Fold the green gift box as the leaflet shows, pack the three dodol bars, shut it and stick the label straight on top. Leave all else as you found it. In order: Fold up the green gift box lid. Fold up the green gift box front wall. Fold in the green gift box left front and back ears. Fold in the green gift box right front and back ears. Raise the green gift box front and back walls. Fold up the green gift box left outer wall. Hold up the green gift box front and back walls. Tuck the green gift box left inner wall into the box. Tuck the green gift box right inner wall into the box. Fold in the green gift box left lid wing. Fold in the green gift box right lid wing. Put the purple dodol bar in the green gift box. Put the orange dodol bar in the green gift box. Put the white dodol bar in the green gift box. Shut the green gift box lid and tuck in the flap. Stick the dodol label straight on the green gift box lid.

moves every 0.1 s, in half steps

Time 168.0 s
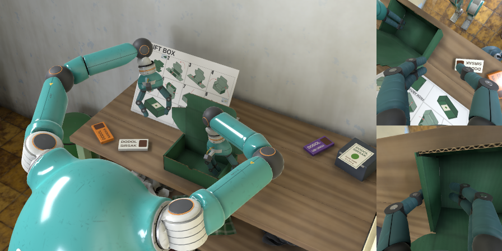C539 R532798553517598490416520551051t500464645i512532646m488532646e557729493 L472762593521592467402520493056t500541646i512468647m488467647e395717577

R495502530511500505500t500474501i500530501m500530501e498498504 L504484535471456487500t500489500e488506501
R493502529512500503500t500481500i500521500m500522500e495496506 L510490535472456485500t500495499i500506499m500506499
R493504527510498503500 L516494538474456485500t500498500i500501500m500502500
R494514519508498503500 L524502541473456487500t500496499i500503499m500503499
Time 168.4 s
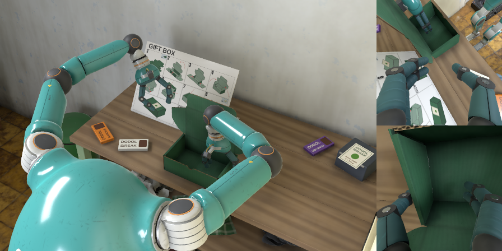C539 R530799559515599498415513552098t500442646i512557647m488557647e556729494 L475760600543581459413524457046t500534645i512471646m488471646e393720577

R497524508504500500500 L530510542471458487500t500489498i500507499m500507499
R500522502i500501500 L536516542472458485500t500499500i500501500m500501500
R500518500 L539520545474456485500t500501501i500497501m500497501
R500514500 L544526541473456487500i500495501m500495501
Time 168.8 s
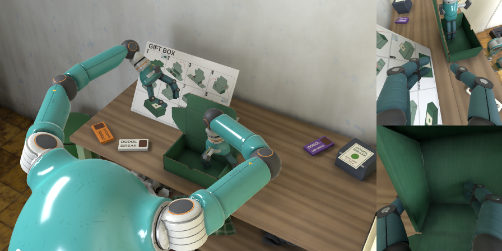C539 R530802560514599500415512552099t500441646i512556646m488558647e555731494 L484763610564566461435519427041t500531645i512472646m488472647e396727578

R502514498i500502500 L548530536473456487500
Ri500503501 L550530524472456485500
L545526507474458485500e474532495
Ri500504501 L535520492477462487500
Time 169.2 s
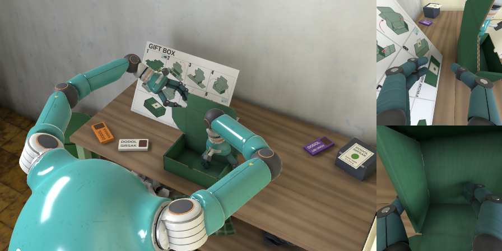C539 R530802560513599500415511552099t500441646i512556647m488558647e556732493 L495769613581552472463507407044t500531646i512470647m488470647e396735577

L524516481479468490500
L514510483487480492500
Ri500505500 L507502495496492498500
hold
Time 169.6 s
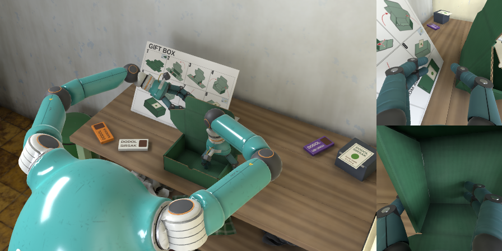C539 R530802560513599501415511552099t500441646i512556647m488558647e556732493 L497770610586547479476500403044t500531646i512470647m488470647e390738576

L502500500
Ri500506500 L500502500500500500500
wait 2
Ri500506500
Ri500507500 L498500500500502500500
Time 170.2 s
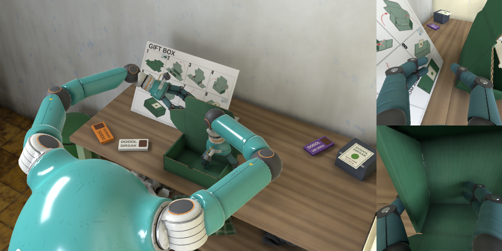C539 R530802560513599500415511552099t500441646i512557647m488558647e556732493 L497770610586547478475500403044t500531646i512470647m488470647e389738576

R500514500 L485500490500510500500
R500516500 L472500479500518500500
L465502472500524500500
Ri500507499 L467502470500526500500
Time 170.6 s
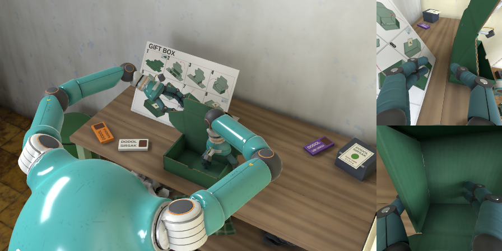C539 R530802560512599501415510552099t500441646i512557647m488558647e556732493 L491770605582547466462500408043t500531646i512470647m488470647e387738576

Ri500508499 L476502467500528500500
L484502460500526500500
L493502455500518500500e488496499
Ri500509500 L497500455e474492497
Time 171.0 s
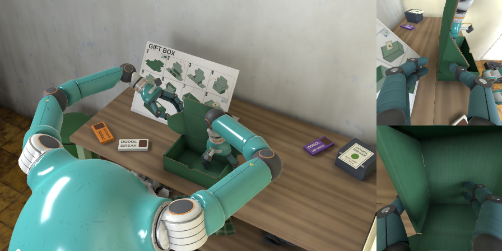C539 R530802560512599501415510551100t500441646i512557646m488558647e556732493 L487770596576547454448501415040t500528645i512470647m488470647e386739576

L509500457
Ri500509499 L523500460t500505501
L534502466t500506501
L541502474
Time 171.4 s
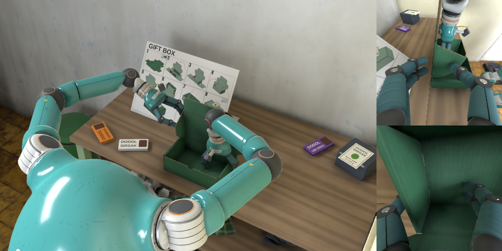C539 R530802560512599501415510551100t500441646i512557647m488558647e556732493 L492770587575547454448500415043t500531645i512470647m488470647e384739575

R498516500i500510499 L546500483t500505500
L545502491t500503500
L528502499
L510500501t500500501
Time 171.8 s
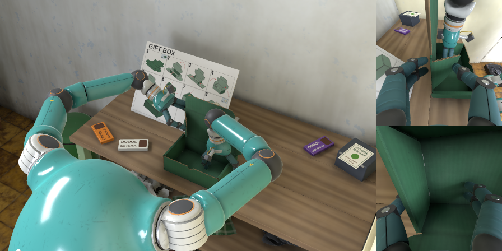C539 R530802560512599501415510552100t500441646i512557646m488558647e556732493 L499770585575547454448500415046t500534645i512470647m488470647e390740576

Lt500499500
L502502502
Ri500511499 Lt500501500i500504500m500505500
L504502502498500498500t500501500i500505500
